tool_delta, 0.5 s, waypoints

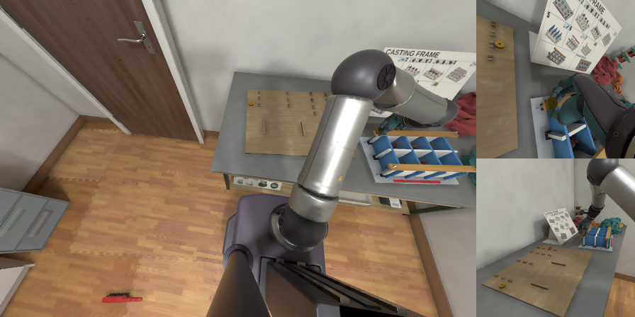R 618 557 412, -2 100 -1, 63 2 77, 18, tips 11 29 124, 23 63 125, 6 60 124, -10 40 61, -21 40 55. Base. Camera 672, 0 90 44, 100 0 0

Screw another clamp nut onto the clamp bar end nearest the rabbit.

R505502497498501621487t507512497i499495499m500497498r500501495l500501497 B500500500
